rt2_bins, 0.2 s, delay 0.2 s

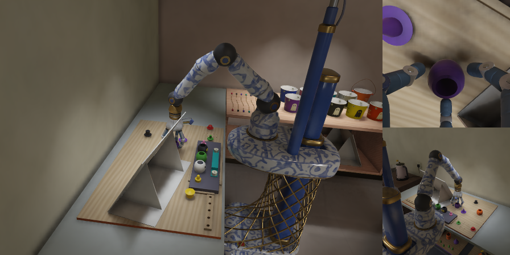R 504 34 52, 0 0 -100, 8 100 0, 64, tips 0 -40 147, 34 20 147, -35 20 147. Base. Camera 309 1219 787, 8 -88 -47, -99 -12 6

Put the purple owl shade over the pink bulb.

0 128 128 127 128 128 128 140 128 128 128 128 128 128 128 128 128 128 128 128
